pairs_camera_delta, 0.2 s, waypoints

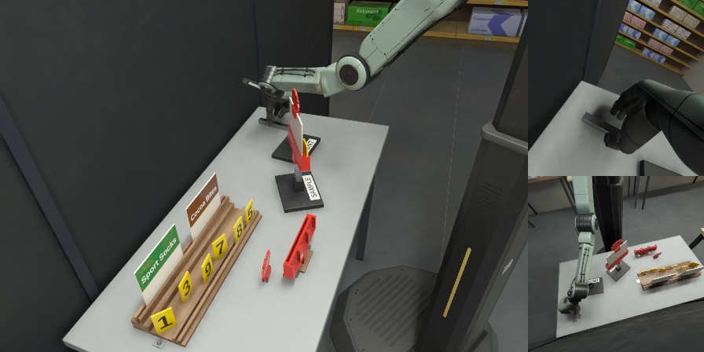R 42 -232 1587, -12 71 69, 53 -55 65, 40, tips 20 27 148, 30 85 150, 8 86 150, -13 48 80. Base. Camera 843, -6 -79 -62

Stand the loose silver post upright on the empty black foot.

position x=-1 y=+11 z=+8 rotation rx=+0.0 ry=+0.0 rz=-0.1 grip=-9 thumb thumb_x=+0 thumb_y=+4 thumb_z=+1 index index_x=+0 index_y=-6 index_z=+0 middle middle_x=+0 middle_y=-6 middle_z=+0 ring ring_x=+0 ring_y=+0 ring_z=+0 | base forward=+0 left=+0 turn_left=+0.0
